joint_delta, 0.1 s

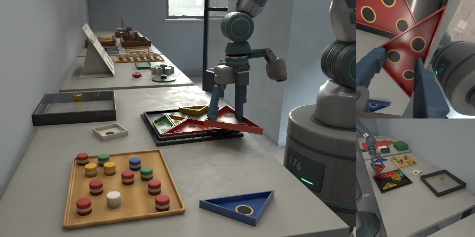R joints 20 8 140 0 35 -101, 330 -107 83, -5 2 -100, -99 15 5, 66. Torso joints 106. Base. Camera 854 653 394, -38 -86 -33, -91 41 0

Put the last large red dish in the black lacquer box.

R598518475479503420503 B500500500
